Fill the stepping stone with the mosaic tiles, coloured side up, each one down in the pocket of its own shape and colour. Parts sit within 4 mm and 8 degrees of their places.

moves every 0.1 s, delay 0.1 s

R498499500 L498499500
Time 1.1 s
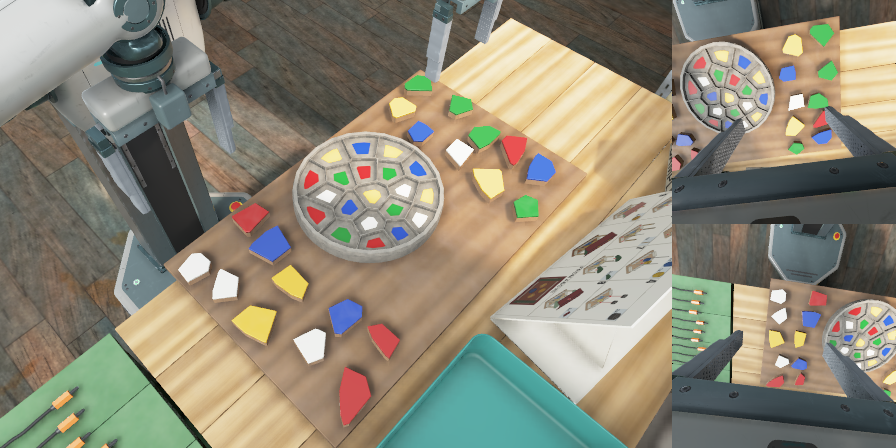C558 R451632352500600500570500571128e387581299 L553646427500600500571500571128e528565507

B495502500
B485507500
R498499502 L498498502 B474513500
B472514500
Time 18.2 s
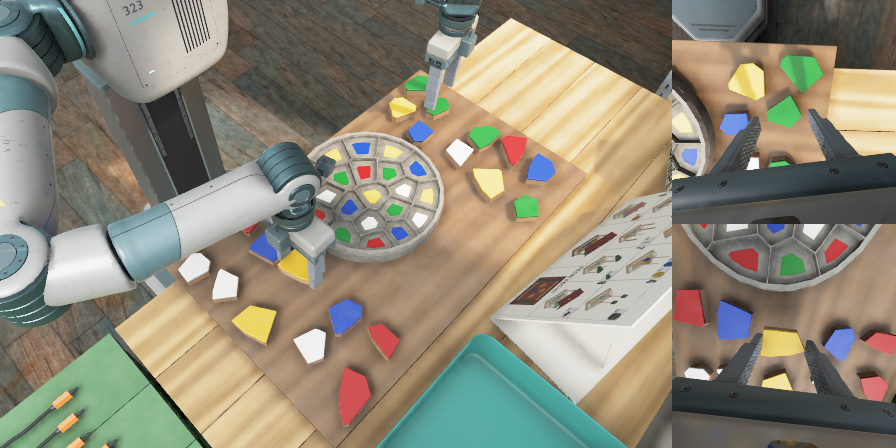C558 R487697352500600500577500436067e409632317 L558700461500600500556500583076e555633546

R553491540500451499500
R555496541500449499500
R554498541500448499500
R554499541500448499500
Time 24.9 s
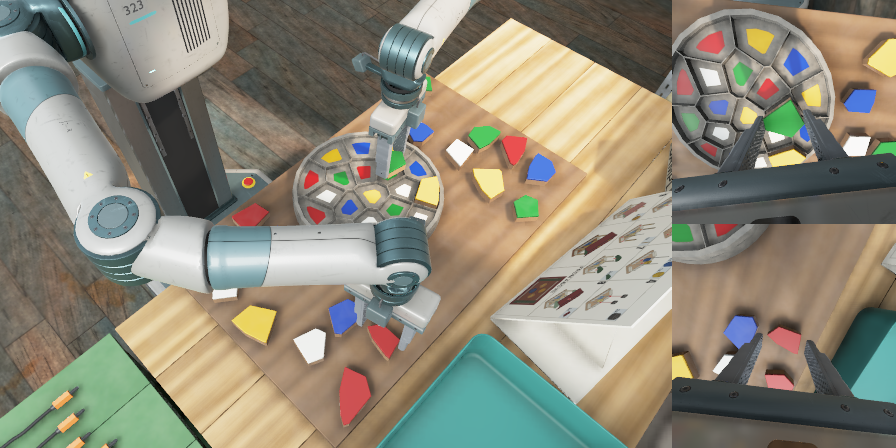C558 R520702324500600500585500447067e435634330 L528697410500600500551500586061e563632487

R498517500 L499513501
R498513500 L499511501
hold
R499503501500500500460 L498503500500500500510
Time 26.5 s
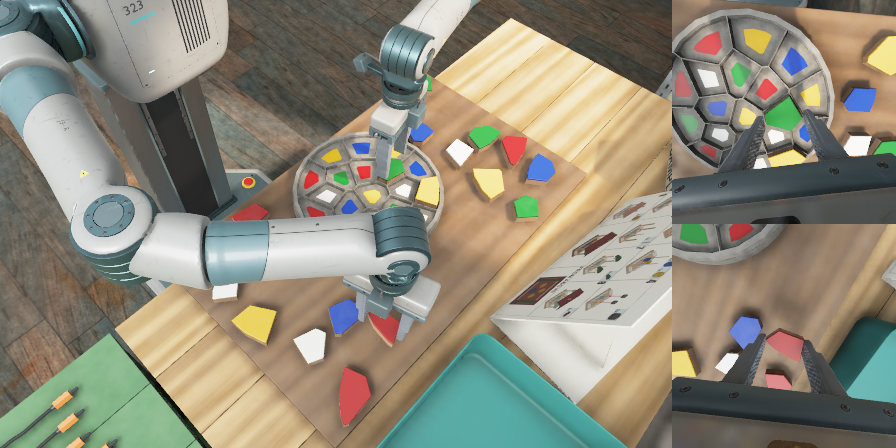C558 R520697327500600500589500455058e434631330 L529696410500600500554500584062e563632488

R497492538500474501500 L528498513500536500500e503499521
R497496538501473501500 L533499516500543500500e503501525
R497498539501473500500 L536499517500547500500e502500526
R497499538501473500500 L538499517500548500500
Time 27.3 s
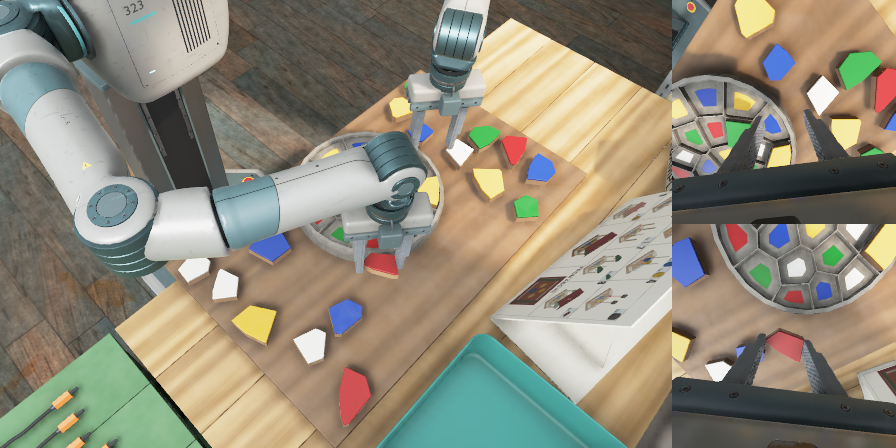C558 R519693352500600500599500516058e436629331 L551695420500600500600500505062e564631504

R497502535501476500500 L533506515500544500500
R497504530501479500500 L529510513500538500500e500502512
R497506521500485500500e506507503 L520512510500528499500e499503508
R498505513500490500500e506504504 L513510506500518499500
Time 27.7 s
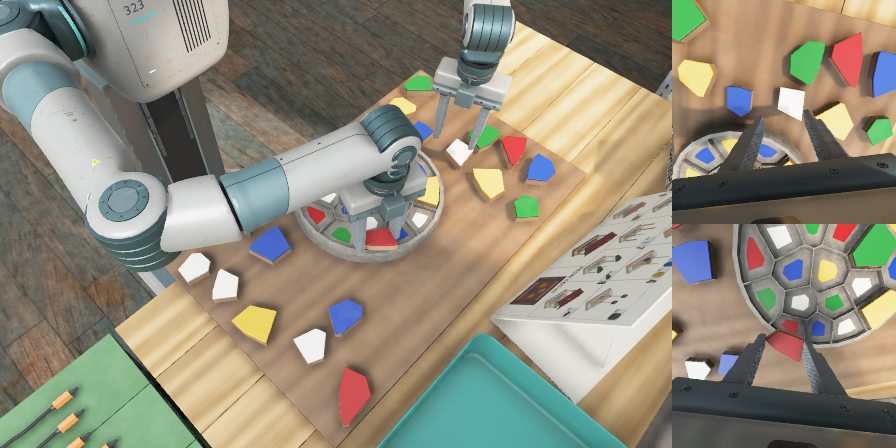C558 R519694365500600500590500543058e439630333 L563697426499600500589501454062e564633510

R498502506 L505505502500509499500
R498501503
hold
hold
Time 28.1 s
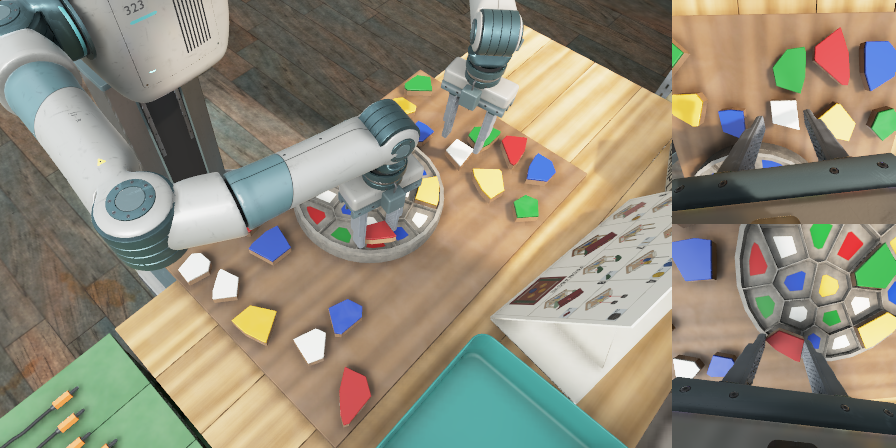C558 R518696368500600500586500551058e440631334 L567700427500600500580500440062e564633512

hold
hold
R499498500
R499497499
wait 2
R498499500
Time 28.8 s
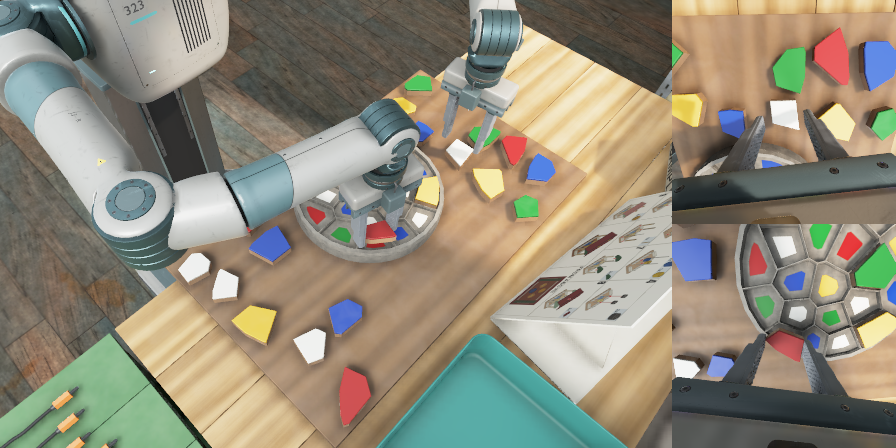C558 R519696368500600500586500551058e440631334 L567700427500600500580500440062e563633512

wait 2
R498503501 L499504500
R498506501 L499509500
R498511501 L499516500
R498513500 L499518500
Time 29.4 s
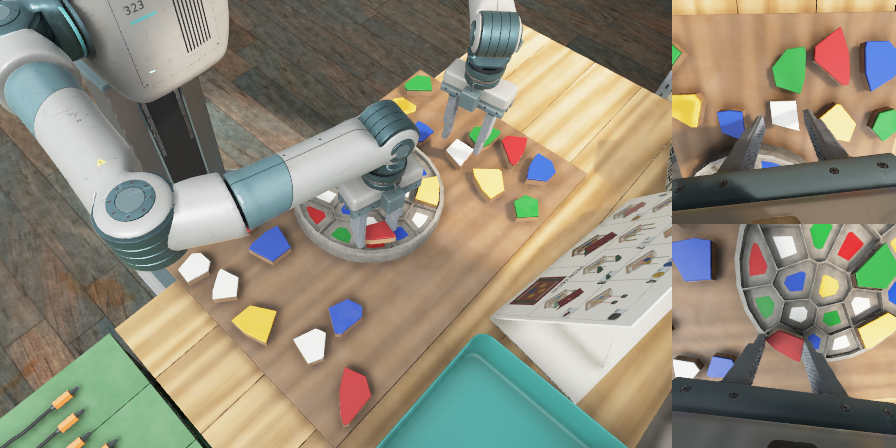C558 R518697368500600500586500551058e440631334 L567702427500600500580500440062e564634512

R498514500 L498517500
R498512500 L499513500
L498507500
R498503500500500500510 L498503500500500500460
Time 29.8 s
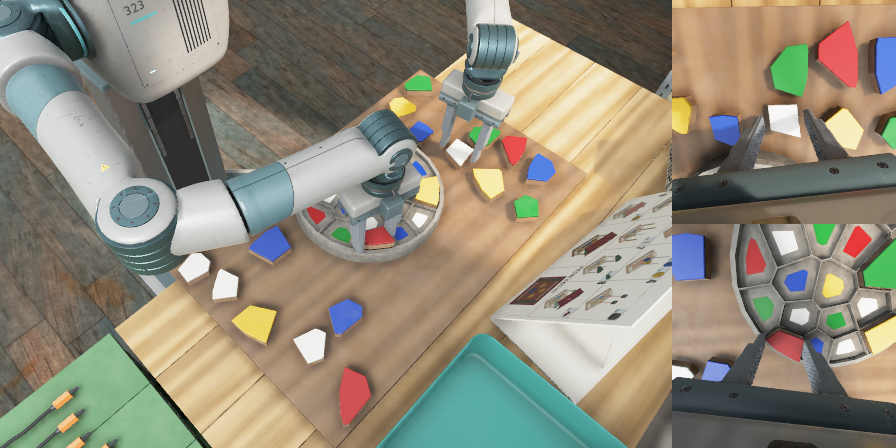C558 R518701368500600500586500551058e440634334 L567708427500600500580500440062e563637512

R499500500500500500504 L498500500500500500460
L499499500500500500460
L499499500500500500490
L499498500500500500490
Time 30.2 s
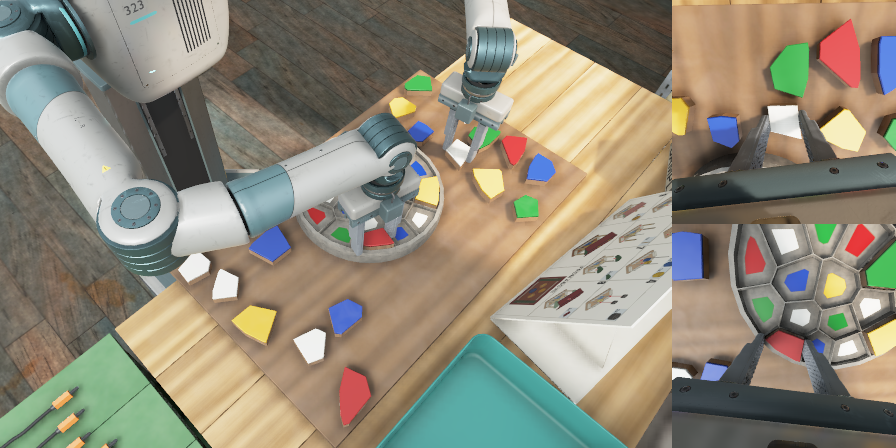C558 R518702368500600500586500551062e440635334 L567709427500600500580500440046e563637512

R498496500 L499493500500500500490
R498492500 L498487500
R498486500 L494477498500503500500
R498483500500500500505 L487470496500506500500
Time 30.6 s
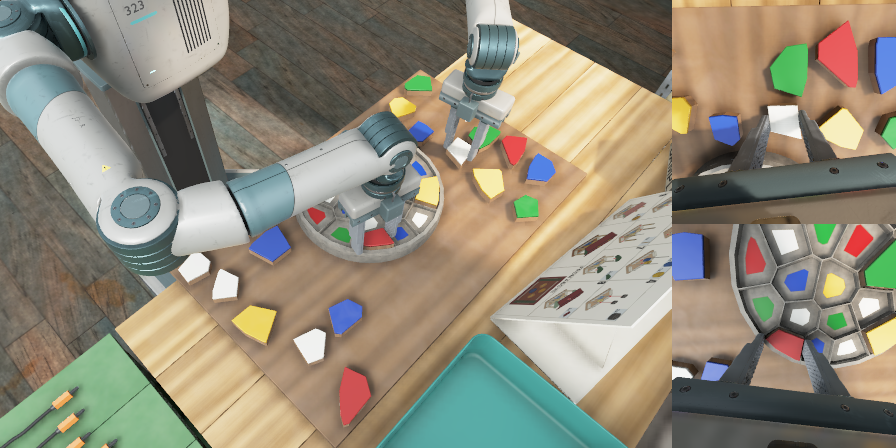C558 R518701368500600500586500551062e440634334 L567707427500600500580500440046e563637512

R496483497500503500500 L474466489500514500500
R493486491500508500500 L460467483500522500500e502485479
R487490479500520500500 L446475477500530500500e501488470
R480495467500531500500 L436483473500536500500e500490461
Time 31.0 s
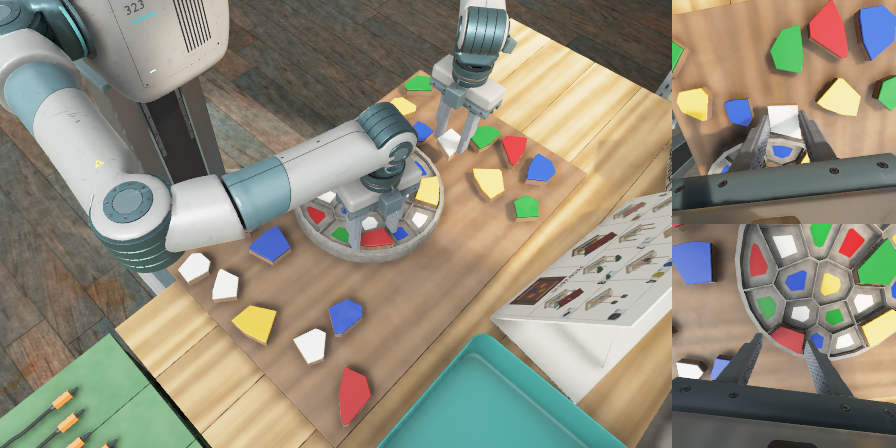C558 R518697367500600500588500548067e439631333 L560697424500600500571500430046e564633509

R473498455500543500500 L431492471500538500500
R468499448500550499500 L429496470500540500500
R466499444500555499500 L428498470500540501500
R465499442500557500500 L428499470500540501500
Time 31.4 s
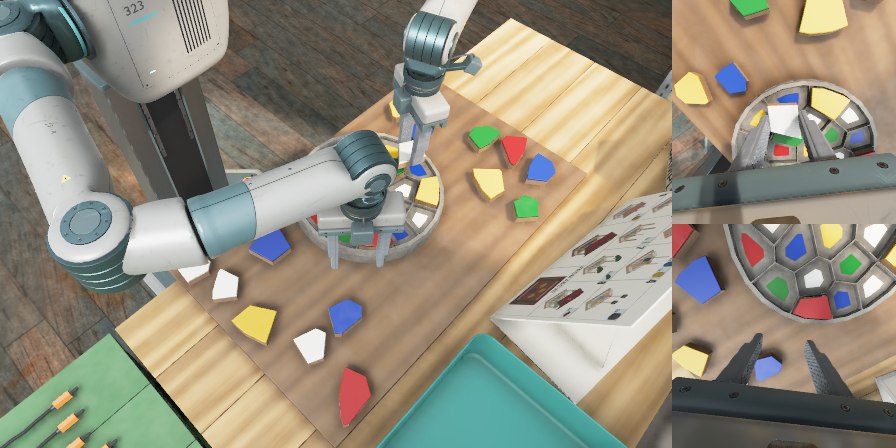C558 R509695351500600500600500498067e429631326 L535693413501600500528500404046e564630494

R465500442500557500500 L428500470500539501500
R466502443500556500500 L430501471500538501500e485500439
R468506448500551500500 L436502473500536501500
R472510455500544500500 L444504477500531500500
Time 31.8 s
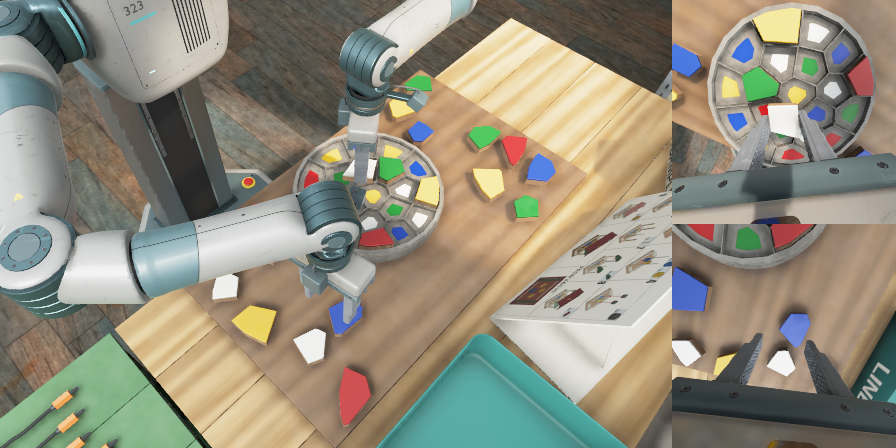C558 R497696331500600500576500436067e414632319 L511694402500600500482500402046e560631474

R480512468500532500500 L460505484499522500500
R487511480499521500500 L474505490499514500500
R494506491 L488502496499507501500
R498502498499504501500
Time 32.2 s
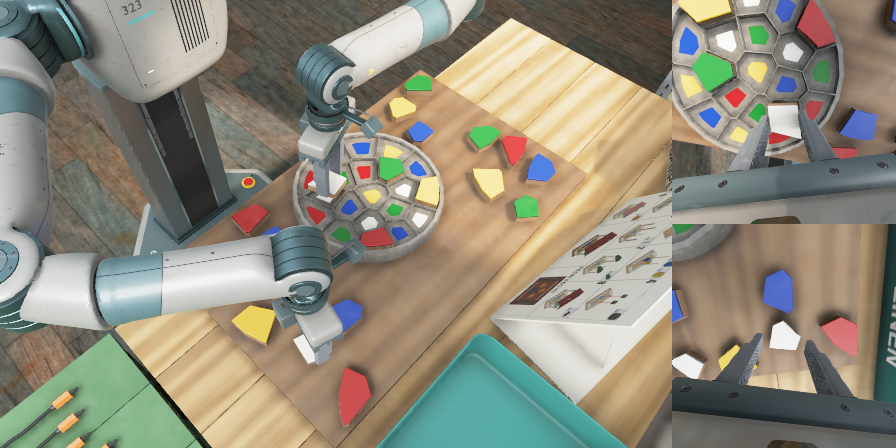C558 R490700320501600500547500412067e405634315 L497696396501600500457500410046e555631459

hold
hold
hold
hold
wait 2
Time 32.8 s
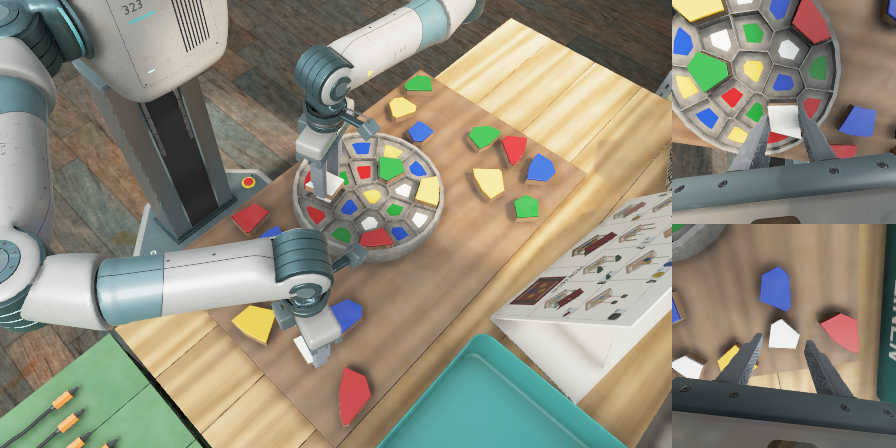C558 R490701319500600500546500411067e405634315 L496696396500600500456500410046e554631458

L501499502
R500499502
hold
hold
L499499501
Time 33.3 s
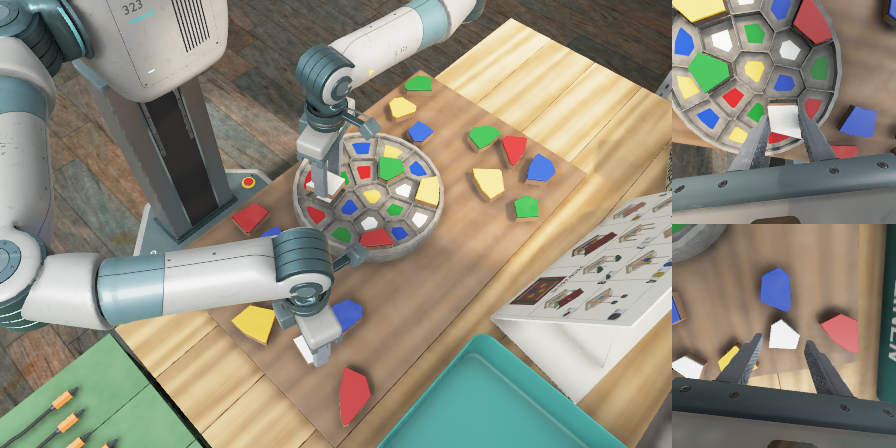C558 R491701320500600500546500411067e405634315 L497696396500600500456500410046e554632458

hold
R499501500 L499501501
R499506500 L499504500
R499512499 L499508500
R500517500 L499512500
R500518500 L499513501
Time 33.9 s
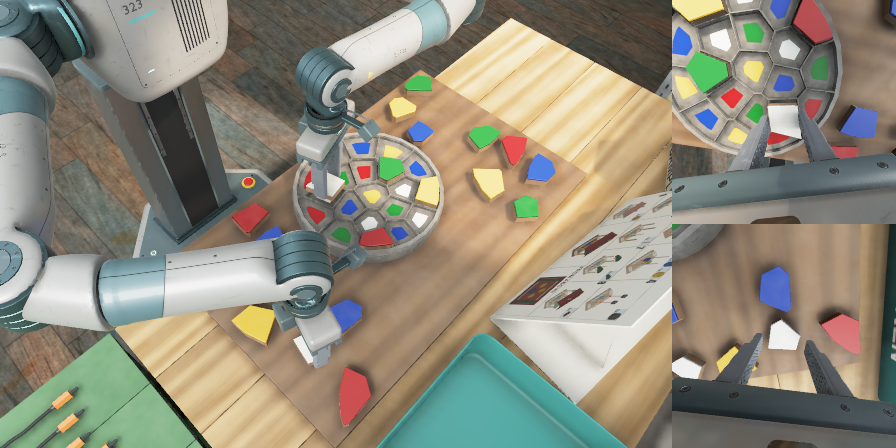C558 R490702319500600500546500411067e405635315 L497697396500600500456500410046e554632458

R500516501 L499512501
R499510501 L499509501
hold
R499501501500500499460 L500501501500500500510
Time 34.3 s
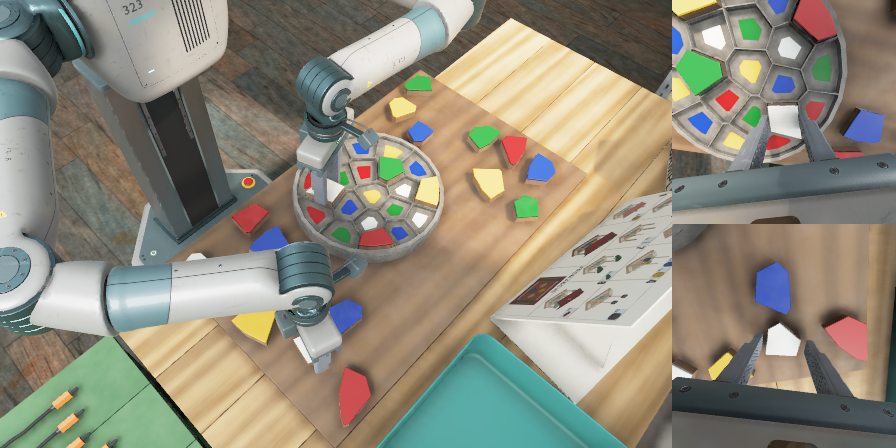C558 R491708319500600500546500411067e405638316 L497701396500600500456500410046e554635458

R500500501500500499460 L500499501500500500505
R500499501500500500460
R500499501500500500490
R500496501500500500490 L500498501
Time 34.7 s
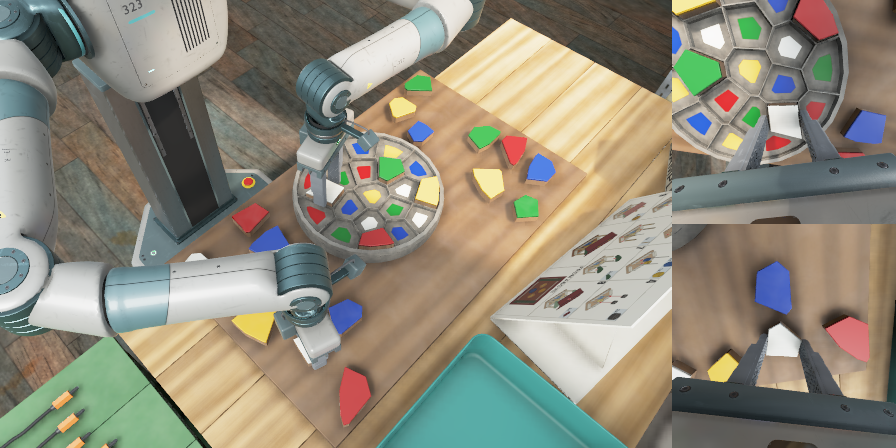C558 R490709319500600500546500411051e405638316 L496702396500600500456500410051e554636458

R500491501500500500490 L500495501
R501482503500499500500 L499489501
R502473507500496500500 L499484501
R507467516500488500500 L500483504500500500516
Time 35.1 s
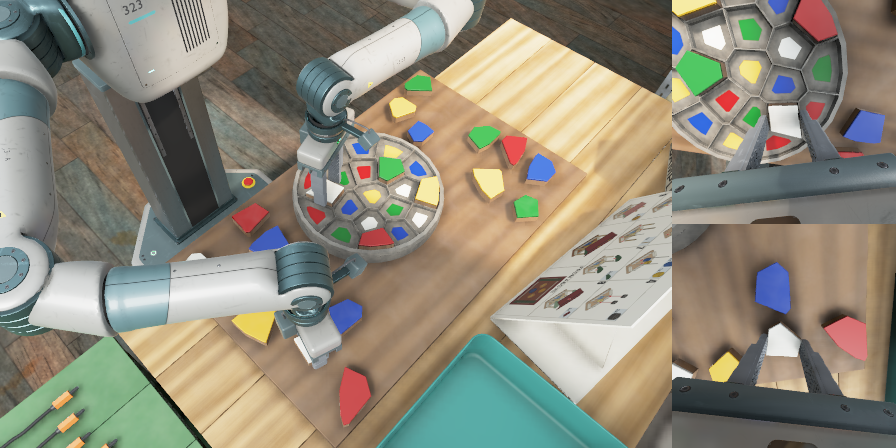C558 R491707319500600500546500411051e405637316 L497701396500600500456500410051e554635458

R514465528500478500500 L504484508
R522470541500468500500 L511488518500499500500
R528479552500460500500 L521493533500498500500
R532488558500455500500 L530497548500496500500
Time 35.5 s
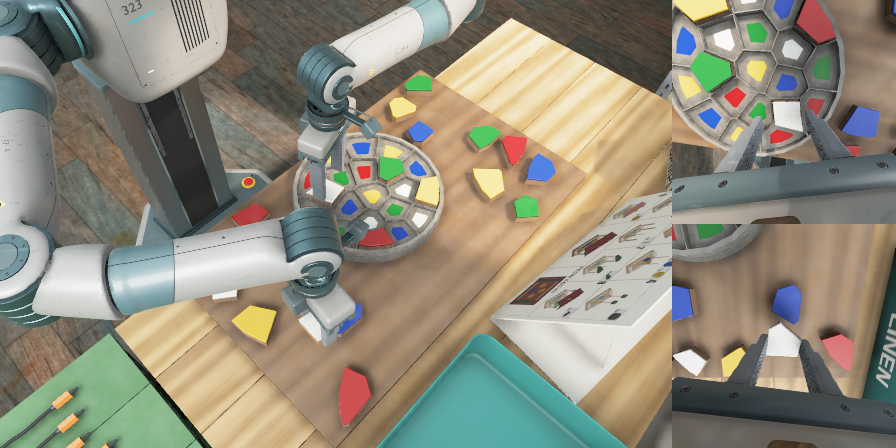C558 R495696327500600500564500423051e410632317 L498696398500600500456500410067e555632460

R533494560500453500500 L538499560500495500500
R534496561500453500500 L542500567500494500500e520498583
R533498561500452500500e545499526 L545500570500494500500
R533499561500452499500e547499529 L545499571501494500500
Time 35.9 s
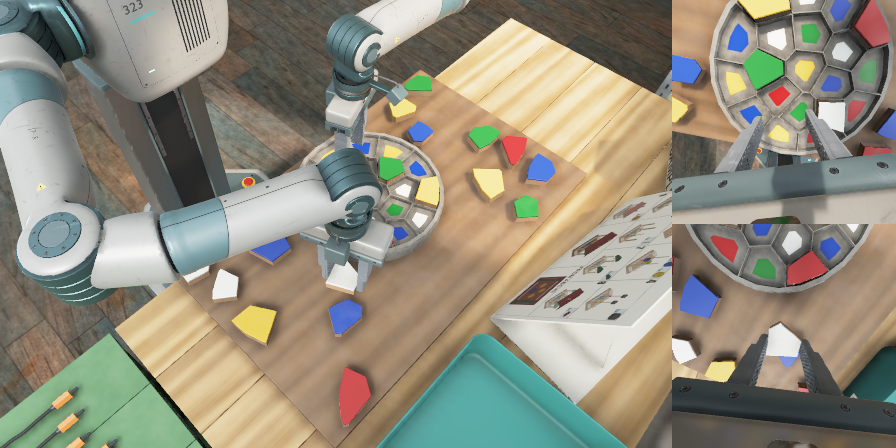C558 R506693347500600500595500468051e424630323 L510695416500600499461499408067e562632483

R532499560500452499500e545498531 L545498571501495500500
R532499560500452499500 L544499571501495500500
R532499559500452500500 L544499571501494499500
R532499559500452500500 L544500570501494499500
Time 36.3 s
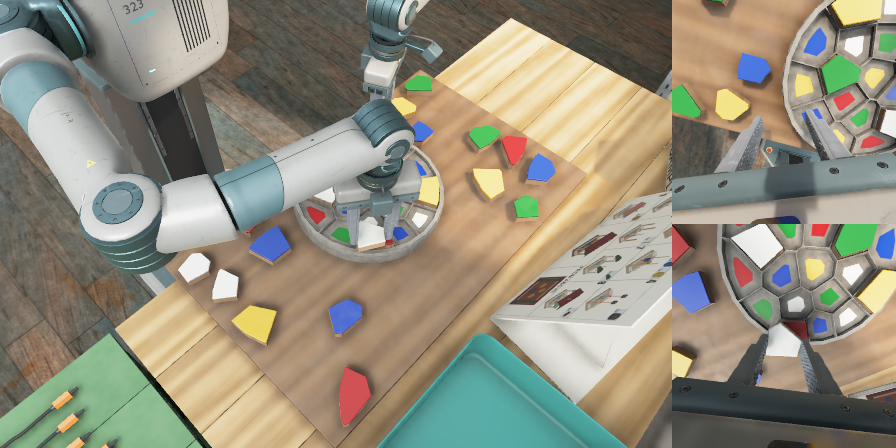C558 R518693368500600500597500525051e439629334 L526695441500600499467499406067e563631517

R532500559500452500500 L543500570501494499500
R530501556500455499500 L541504566500495500500
R527503551501459499500 L537508560500495500500
R521505540501467499500 L529511547500496500500
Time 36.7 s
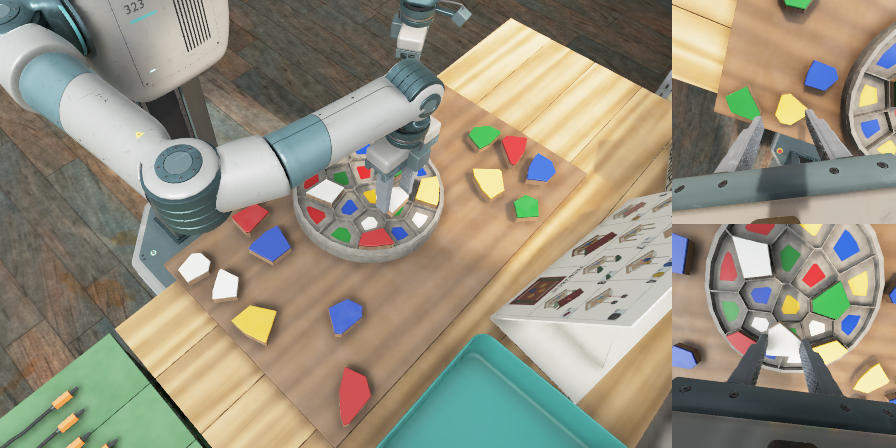C558 R529693388499600500568501573051e454629348 L541696465500600500474500404067e554632549

R514506527500477499500 L520511532501497499500
R507504515500487499500 L511508517
L504504507
hold
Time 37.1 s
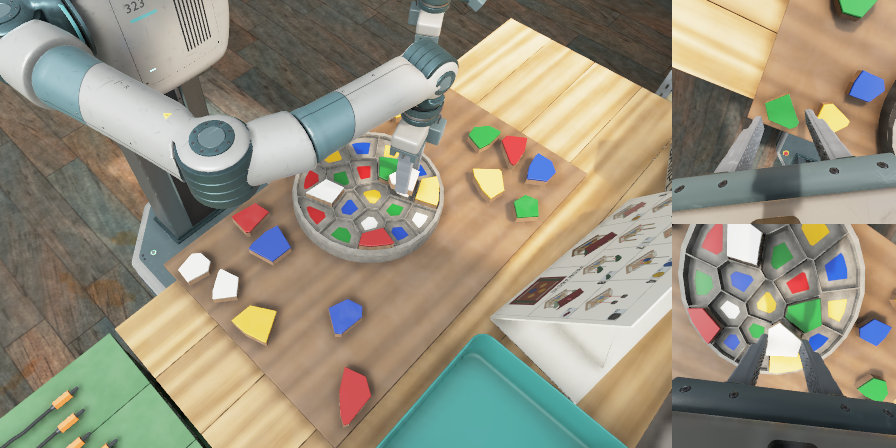C558 R535695399500600500543500590051e461630357 L549699478500600499477499403067e545632563

hold
hold
hold
hold
R498499499 L498499499
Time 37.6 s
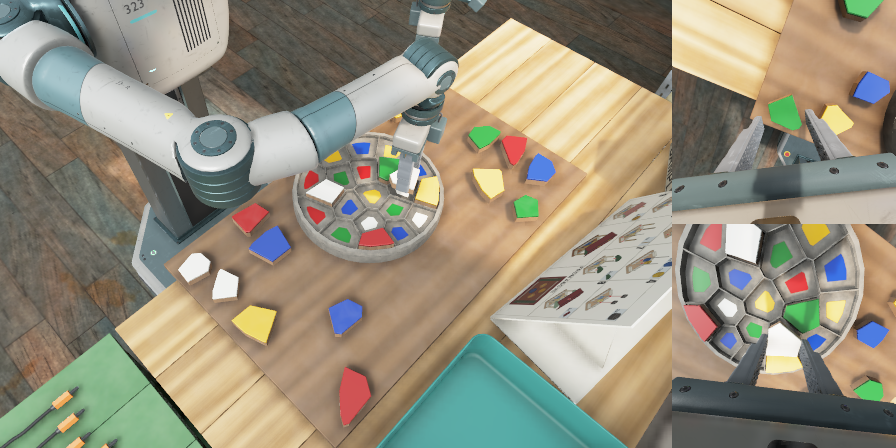C558 R536696400500600500540500592051e461631357 L550700479500600500478500403067e545632563

hold
hold
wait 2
R499502500 L498504500
R499506501 L499509500
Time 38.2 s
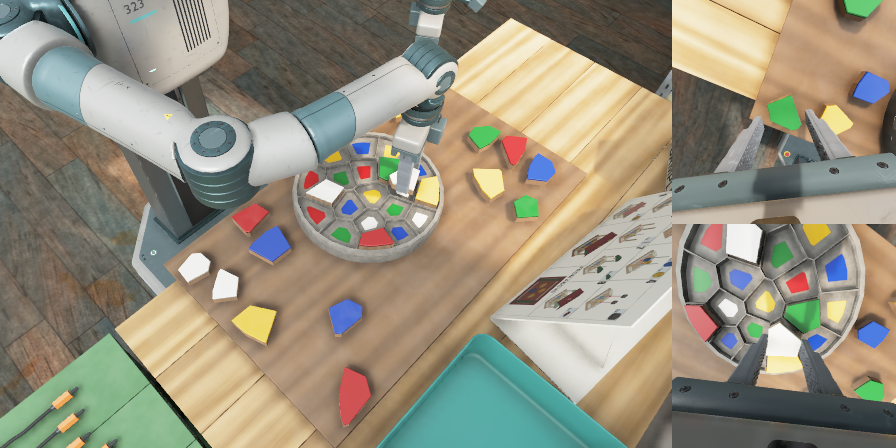C558 R535696400500600500540500591051e461631357 L550700479500600500478500403067e545632563

R499511501 L499516500
R499513501 L499518500
R499513500 L498517501
R498511500 L498513500
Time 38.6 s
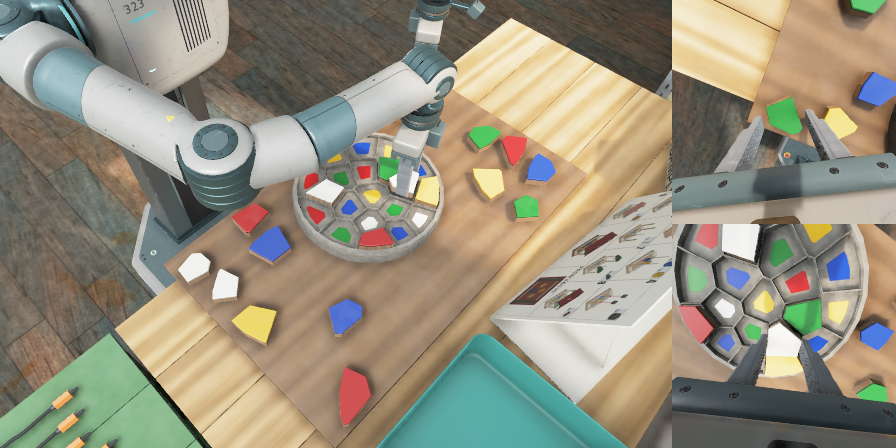C558 R536699400500600500540500591051e461633357 L550705479500600500477500403067e545633563

R498507500 L499508500
R498503500500500500510 L499503500500500500460
R499500500500500500506 L499500500500500500460
L499498500500500500460
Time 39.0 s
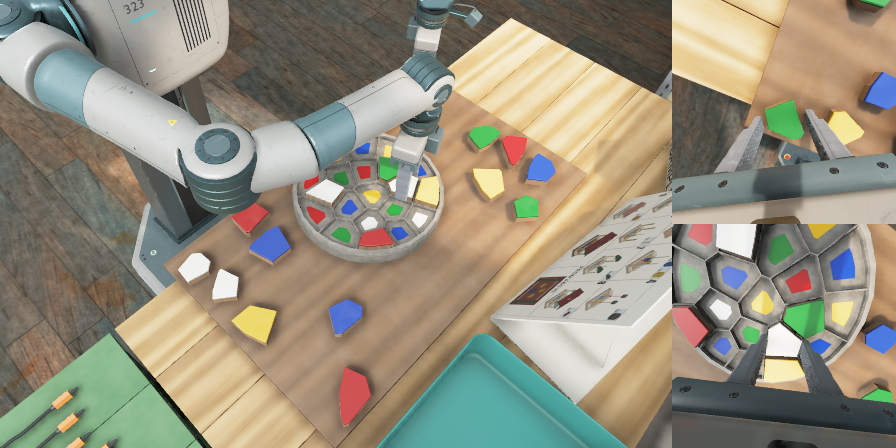C558 R536702400500600500540500591061e461634357 L550709479500600500477500403065e545634563

L499498500500500500490
R498498500 L499497500500500500490
R498495500 L498493500500500500490
R498491500 L498487499
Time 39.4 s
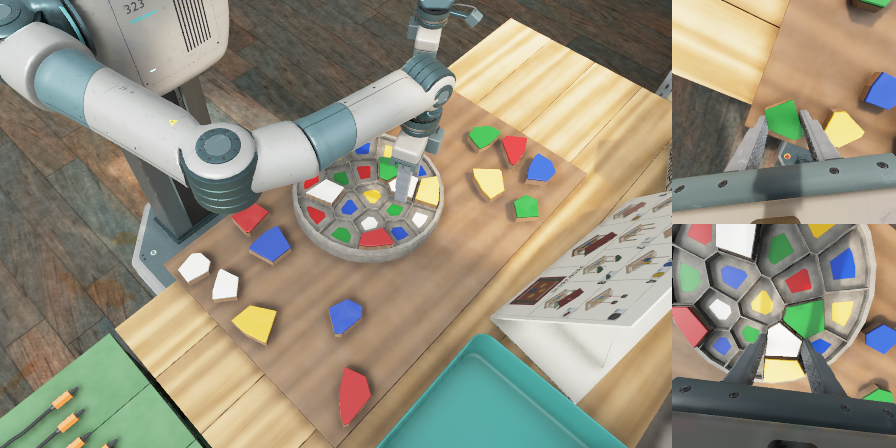C558 R536702400500600500540500591057e461634357 L550709479500600500477500403051e545634563

R498486500 L496477496500497500500
R498483499500500500516 L492470491500493500500
R497483496500501500500 L484466479500484500500
R494486490500504500500 L476467466500475499500
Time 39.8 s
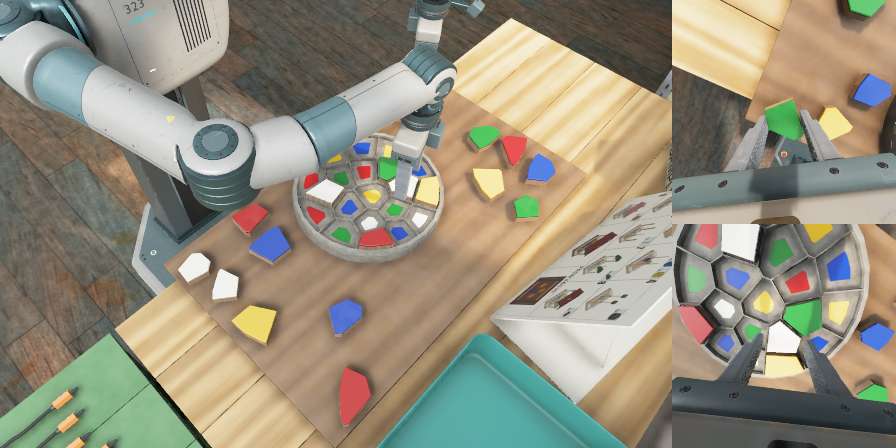C558 R536699400500600500540500591065e461632357 L549703478500600500481500402051e546633562

R488491477500509500500 L469475453500465499500
R482496463500515500500 L463484445500459500500e532493434
R475498449500520500500 L459492441500456500500e530494426
R471499441500523500500 L458495440500454500500e527494421
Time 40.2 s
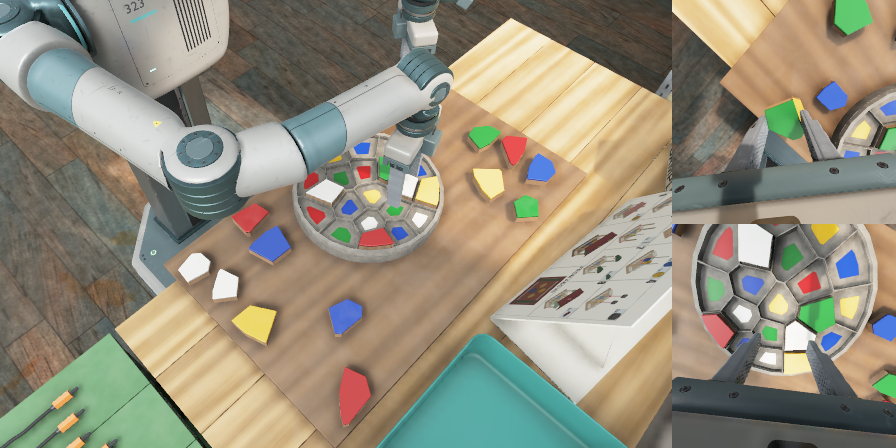C558 R532695391500600500551500586073e458630352 L539694461500600500523500403051e555632547

R468499437500525500500 L457498440500454500500
R468499435500526500500 L458498439500453500500
R468499435500527500500 L458499439499453500500e509498416
R468499434500527500500 L458499439499453500500e504496417
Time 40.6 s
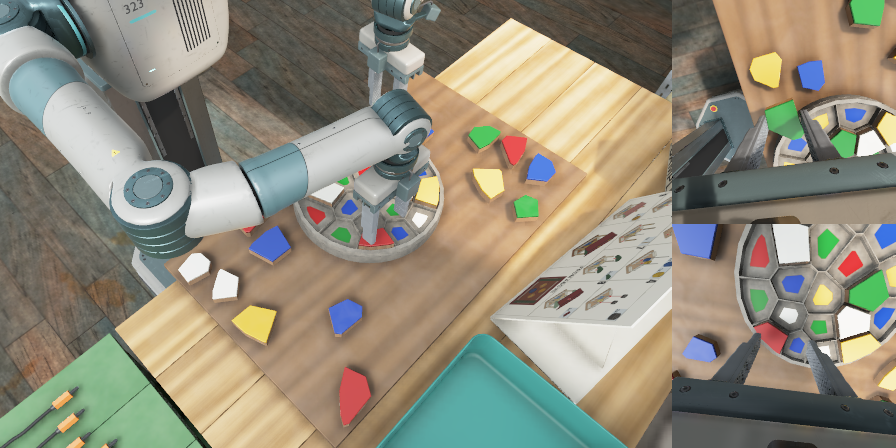C558 R522695369500600500574500567073e445630338 L525693440500600501570500429051e563630518

R468500435500526500500 L458499440499454500500
R469501436500526500500 L459500441500455500500
R471506442500524501500 L462502446500458500500
R475510449500521501500 L467505453499464500500
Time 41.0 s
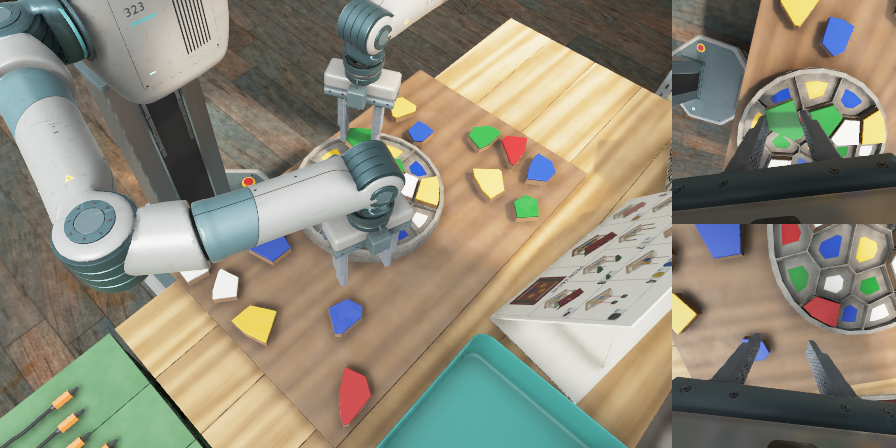C558 R512696347501600500591499541073e430631327 L511693419500600501597500475051e563629489

R481512464500515500500 L476505466499474500500
R488510477499509500500 L485504479499483500500
R494506490499504500500 L492502491499491500500
hold
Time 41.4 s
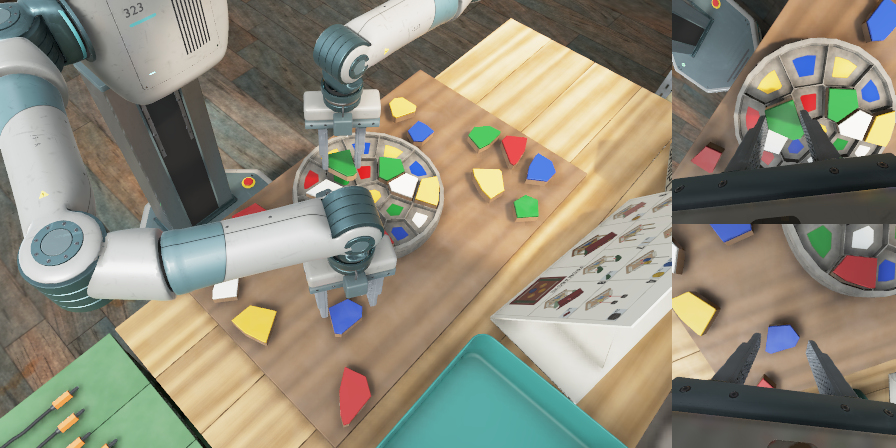C558 R506700334500600501597500524073e421634322 L503695407500600501600500506051e559630471

L499500501
hold
hold
hold
hold
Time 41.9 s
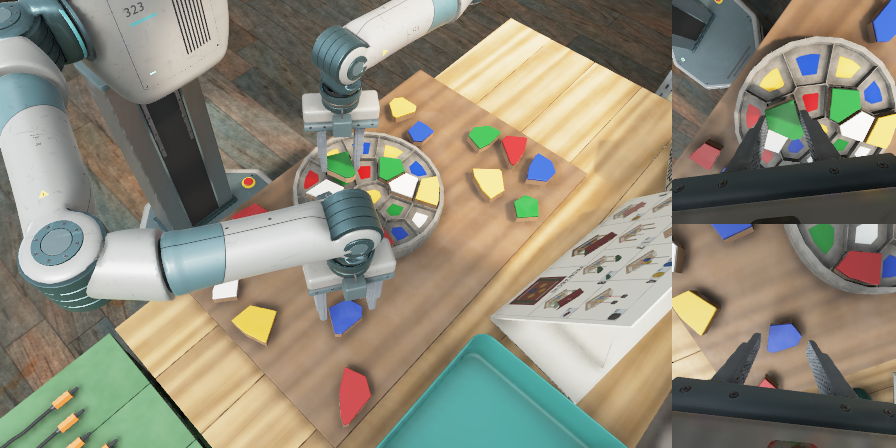C558 R505701334500600500597500524073e421634322 L503696407500600500600500507051e559630470

hold
R500499501 L500499501
hold
hold
R499499501
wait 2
R499504501 L499502501
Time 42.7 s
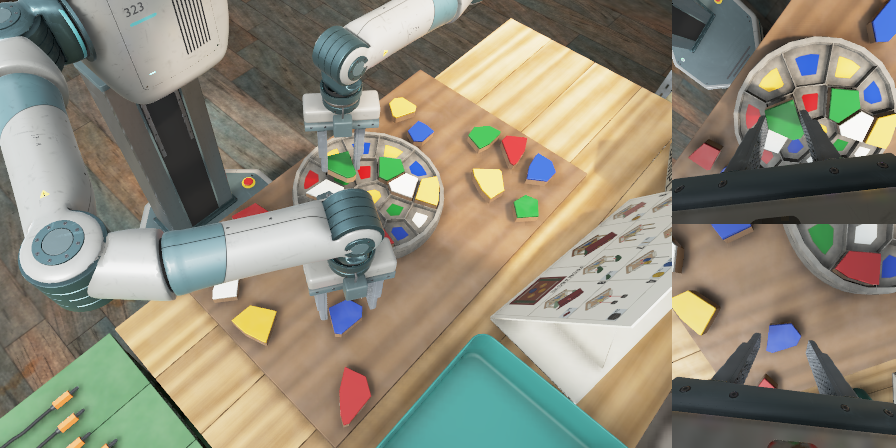C558 R506701334500600500597500524073e421634322 L503696407500600500600500507051e559630470

R499509501500501500500 L499506501
R499516501 L499511501
R499519501 L499514500
R499517500 L499514500
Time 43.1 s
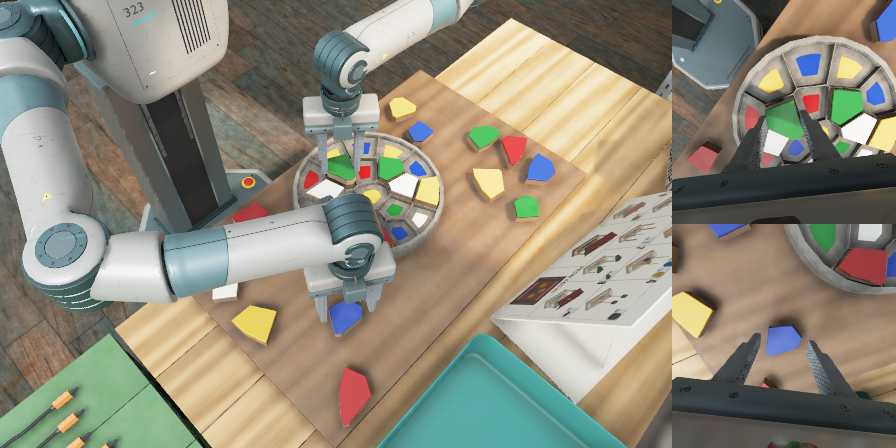C558 R506703334500600500597500523073e421635322 L503698407500600500600500507051e559632470

R499513500 L499511501
L499506501
R499503501500500500460 L499503501500500500510
R500500501500500500460 L499500501500500500504
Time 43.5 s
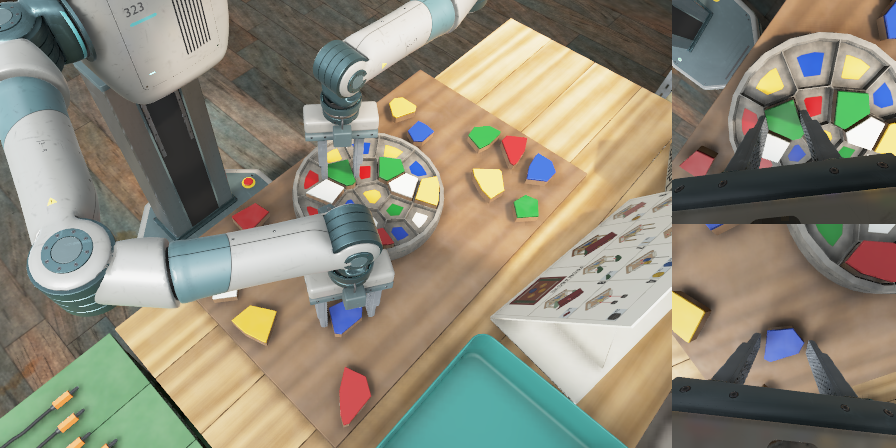C558 R506709334500600500597500523072e421638322 L503702407500600500600500507051e559635470

R499499501500500500460
R499499501500500499490
R499498501500500499490 L500499500
R499494501500500500490 L500496500
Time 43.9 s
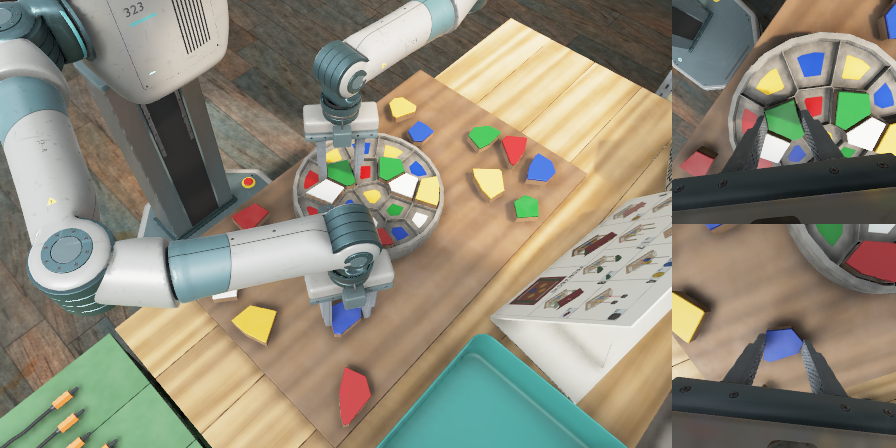C558 R505709334500600500597500523057e421638322 L503703407500600500600500507055e559635470

R499487501 L499492500
R500477503500503500500 L499487501
R500470506500508500500 L499483501500499500536
R499466513500519500500 L504483501500497500500
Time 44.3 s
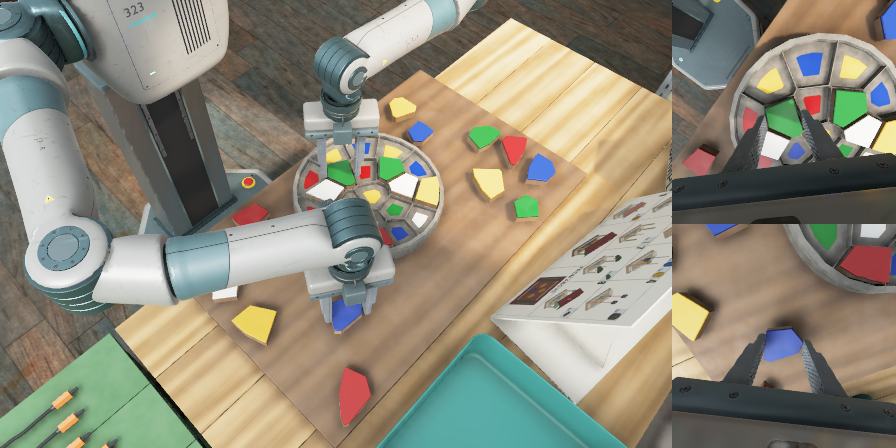C558 R506704334500600500598500521057e421637322 L503700407500600500600500507056e559634470

R500466520500530500500 L511486500500493500500
R499474528500541500500 L526491500500485500500
R500483533500548500500 L541495500500477500500e507497525
R500492536500552500500 L557498499500468500500e508496532
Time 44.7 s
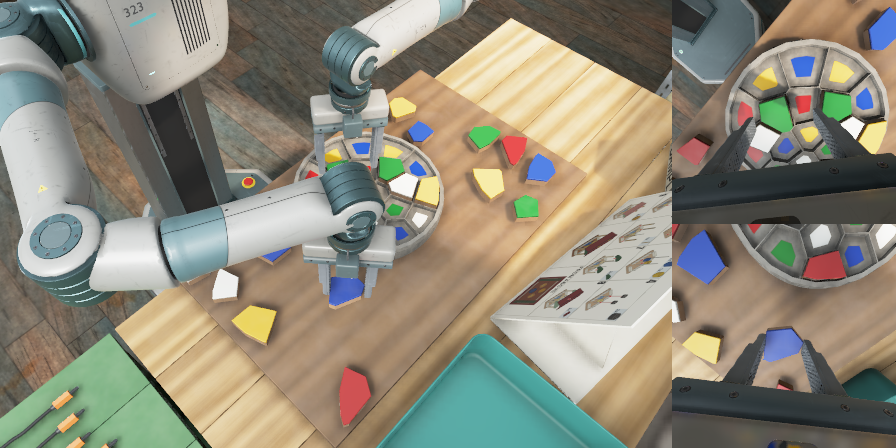C558 R506694341500600500599500485057e422631322 L508696407500600500598500518091e560631473

R500496537500554500500 L568499499500463500500
R500499537500554500500 L574500499500459499500
R500499536501554500500 L576499499500458499500
R500499537501554500500e514499508 L575499498500458499500
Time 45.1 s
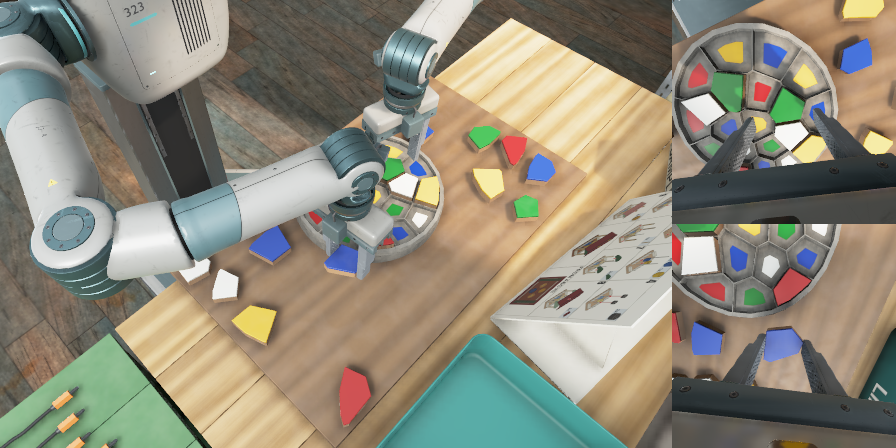C558 R506693353500600499571499429057e425630324 L532696407499600500581500559091e562630484

R499499537501555500500e515499509 L575499498500458499500
R499498537500555500500e516497510 L575500498500458499500
R499499536500555500500 L574502498500459498500
R499499536500555500500 L568506498500462498500
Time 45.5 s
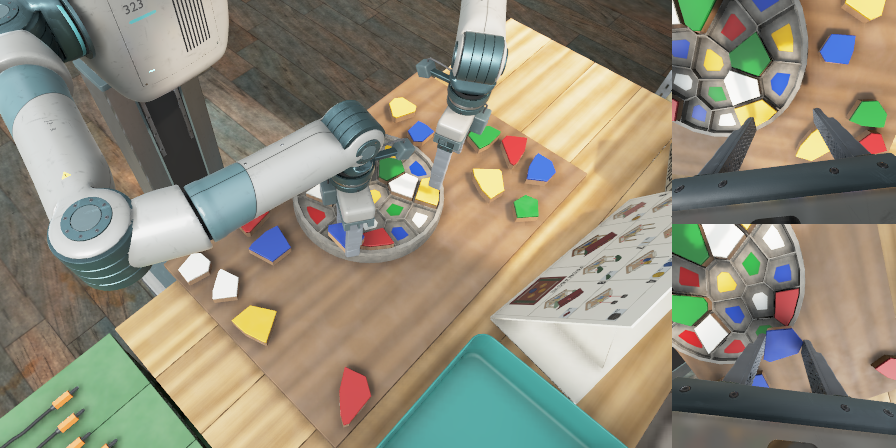C558 R506693366500600500513500401057e430630327 L558696406499600501543500590091e563630490

R499499535500555500500 L559509498499467498500
R499499536500554500500 L542511499499476499500
R499500535500553500500 L526509499500485499500
R499502533500549500500 L511505499500493499500
